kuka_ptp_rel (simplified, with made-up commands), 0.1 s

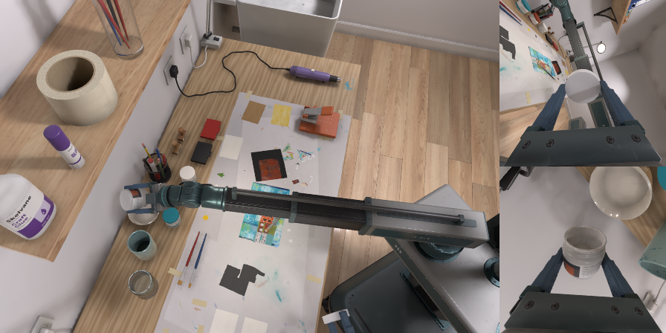R joints 37 187 174 0 -24 -32, 828 -765 148, 72 -55 -42, 34 81 -48, 66. L joints -9 59 43 90 -96 165, 487 -140 248, -26 -97 0, -25 7 97, 66. Torso joints 519. Camera 741 -158 1252, -25 -41 -88, -87 50 1

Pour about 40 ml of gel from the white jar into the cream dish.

R: GRIP(56.2)
L: GRIP(55.6)
